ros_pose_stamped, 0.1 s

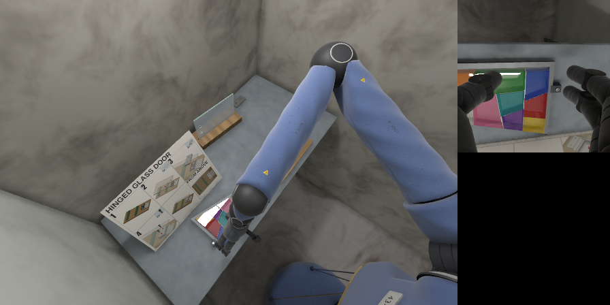R 560 42 96, 1 16 -99, 3 99 16, 85, tips 0 -55 177, 15 53 178, -15 53 178. Base. Camera 465 131 990, 34 -35 -88, -77 -64 -4
pose: {position: {x: 0.5600, y: 0.0417, z: 0.0962}, orientation: {x: 0.017, y: 0.997, z: 0.081, w: 0.002}}
gripper: {position: 0.0854}
thumb: {thumb_x: 0.0000, thumb_y: -0.0546, thumb_z: 0.1767}
index: {index_x: 0.0152, index_y: 0.0533, index_z: 0.1780}
middle: {middle_x: -0.0152, middle_y: 0.0534, middle_z: 0.1780}
base: {forward: 0.0000, left: 0.0000, turn_left: 0.000}

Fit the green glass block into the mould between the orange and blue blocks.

pose: {position: {x: 0.5487, y: 0.0685, z: 0.1307}, orientation: {x: 0.015, y: 0.993, z: 0.092, w: 0.075}}
gripper: {position: 0.0851}
thumb: {thumb_x: 0.0000, thumb_y: -0.0545, thumb_z: 0.1768}
index: {index_x: 0.0152, index_y: 0.0529, index_z: 0.1780}
middle: {middle_x: -0.0152, middle_y: 0.0530, middle_z: 0.1781}
base: {forward: 0.0000, left: -0.0001, turn_left: -0.001}
